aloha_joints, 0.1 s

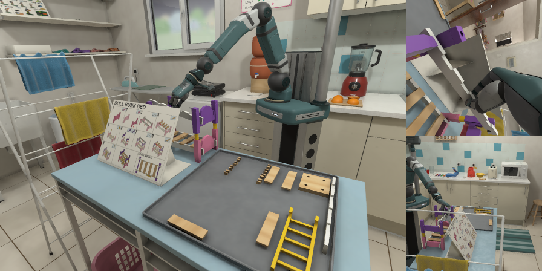R joints -2 18 113 -1 -41, 646 11 226, 33 -38 -86, 83 56 7, 0, tips 16 37 124, 16 55 126, 6 44 66. Torso joints 637. Base. Camera 850 930 462, -32 -87 -37, -93 36 -4
[-0.037, 0.314, 1.978, -0.016, -0.716, 0.00, 0.016, 0.037, 0.124, 0.016, 0.055, 0.126, 0.006, 0.044, 0.066, 0.637, 0.000, 0.000, 0.000]

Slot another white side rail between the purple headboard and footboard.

[-0.036, 0.330, 1.982, -0.037, -0.717, 0.00, 0.016, 0.046, 0.121, 0.018, 0.044, 0.122, 0.006, 0.044, 0.066, 0.637, 0.000, 0.000, 0.000]
